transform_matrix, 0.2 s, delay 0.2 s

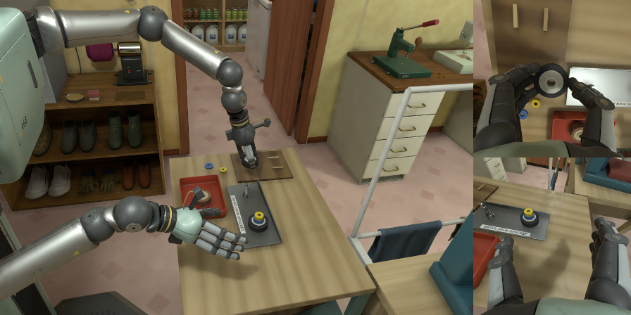R 524 -144 124, 88 7 -47, 17 -97 17, 126, tips 0 -76 145, 23 74 147, 0 74 147, -23 74 147. L 673 179 82, 27 -1 -96, -4 -100 0, 52, tips 0 34 144, 23 -27 146, 0 -36 147, -23 -28 146. Base. Camera 397 -691 769, 20 77 -60, 97 -22 4
right matrix: 0.440 0.167 0.882 0.524 0.232 -0.970 0.068 -0.144 0.867 0.175 -0.466 0.124; gripper: 0.126; thumb: 0.000 -0.076 0.145; index: 0.023 0.074 0.147; middle: 0.000 0.074 0.147; ring: -0.023 0.074 0.147
left matrix: 0.962 -0.035 0.272 0.673 -0.034 -0.999 -0.010 0.179 0.272 0.000 -0.962 0.082; gripper: 0.052; thumb: 0.000 0.034 0.144; index: 0.023 -0.027 0.146; middle: 0.000 -0.036 0.147; ring: -0.023 -0.028 0.146
base: 0.000 0.000 0.000

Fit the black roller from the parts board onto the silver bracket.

right matrix: 0.441 0.167 0.882 0.524 0.231 -0.970 0.068 -0.145 0.867 0.174 -0.466 0.124; thumb: 0.000 -0.075 0.145
left matrix: 0.959 -0.084 0.271 0.642 -0.083 -0.996 -0.018 0.089 0.271 -0.005 -0.962 0.103; gripper: 0.037; thumb: 0.000 0.012 0.138; index: 0.023 -0.018 0.144; middle: 0.000 -0.016 0.143; ring: -0.023 -0.017 0.144
